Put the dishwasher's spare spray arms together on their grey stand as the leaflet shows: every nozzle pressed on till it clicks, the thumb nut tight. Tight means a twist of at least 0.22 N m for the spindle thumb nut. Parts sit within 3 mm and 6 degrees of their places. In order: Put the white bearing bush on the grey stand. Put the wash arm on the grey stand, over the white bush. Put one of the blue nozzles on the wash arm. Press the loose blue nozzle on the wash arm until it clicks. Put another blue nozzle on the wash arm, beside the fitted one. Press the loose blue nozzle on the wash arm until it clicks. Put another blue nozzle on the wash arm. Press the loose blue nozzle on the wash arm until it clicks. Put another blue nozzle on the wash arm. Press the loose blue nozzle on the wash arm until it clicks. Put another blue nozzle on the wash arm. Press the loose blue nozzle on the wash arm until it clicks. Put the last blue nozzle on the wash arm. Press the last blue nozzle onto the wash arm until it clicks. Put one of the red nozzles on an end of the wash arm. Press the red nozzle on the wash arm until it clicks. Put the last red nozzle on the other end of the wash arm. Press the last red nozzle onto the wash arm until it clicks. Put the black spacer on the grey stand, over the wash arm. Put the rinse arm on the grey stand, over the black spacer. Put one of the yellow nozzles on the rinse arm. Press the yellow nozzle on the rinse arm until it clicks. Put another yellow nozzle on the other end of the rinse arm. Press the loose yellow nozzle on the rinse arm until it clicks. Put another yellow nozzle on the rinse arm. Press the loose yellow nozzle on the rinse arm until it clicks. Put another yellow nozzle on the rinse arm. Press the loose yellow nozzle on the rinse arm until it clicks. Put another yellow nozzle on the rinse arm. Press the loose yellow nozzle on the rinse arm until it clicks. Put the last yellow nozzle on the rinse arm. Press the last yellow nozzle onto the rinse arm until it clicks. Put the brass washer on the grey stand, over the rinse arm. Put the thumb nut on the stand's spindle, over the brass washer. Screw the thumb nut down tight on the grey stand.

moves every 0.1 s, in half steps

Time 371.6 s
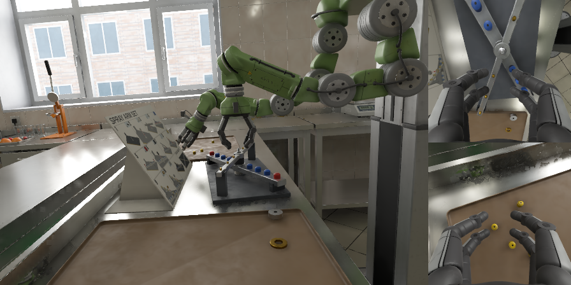C511 R464567576443580519531499595038t518473647i518527647m482526647r482473647e576525555 L521548469500600501600500501039t519528646i518473646m482472646r482528646e593510457

R481508489 L494490432500464500500
L494490430498464500500
L494492428498464500500
L494496424498464500500
R502500500 L493496420500464500500e485496475
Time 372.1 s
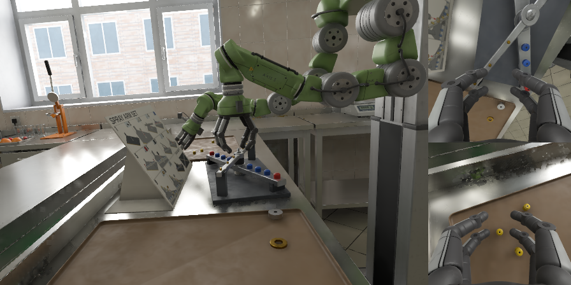C511 R461569574443580519531500595038t518473647i518527647m482526647r482473647e574524555 L518546452500600500595500531041t519528646i518471646m482471646r482529646e591510451

L491496418500464500500e484492473
Re498498500 L493496412498464500500e486488471
L495496408498464500500e484492469
L496496404498464502500e482492465
L500498400498464502500e482492463
